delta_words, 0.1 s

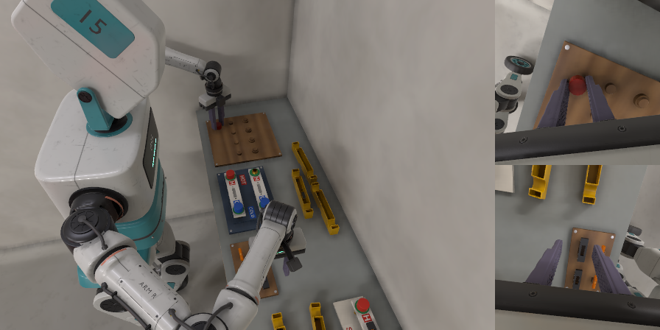R 59 883 434, 0 100 0, -98 0 -22, 53. L -142 974 1155, 0 100 0, 73 0 69, 30. Base. Camera 991, -1 73 68, 100 2 0

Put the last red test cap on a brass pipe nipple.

L up 14 near 2 ccw 1 close 30
